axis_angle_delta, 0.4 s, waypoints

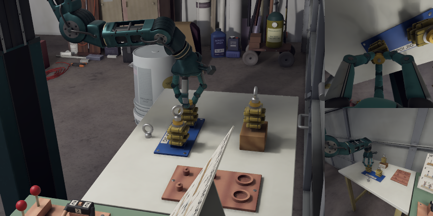R 493 144 91, 0 0 -100, -67 -74 0, 23, tips 0 -20 152, 18 10 152, -17 10 152. Base. Camera 1071 -977 647, -47 78 -42, 87 49 -5

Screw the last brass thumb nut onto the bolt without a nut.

position: 0.0 0.0 0.0; rotation: 0.00 -0.01 -1.00 21.7; gripper: 0.9; thumb: 0.0 0.9 -0.4; index: -1.1 -0.7 -0.6; middle: 1.1 -0.6 -0.5
base: 0.0 0.0 -0.1
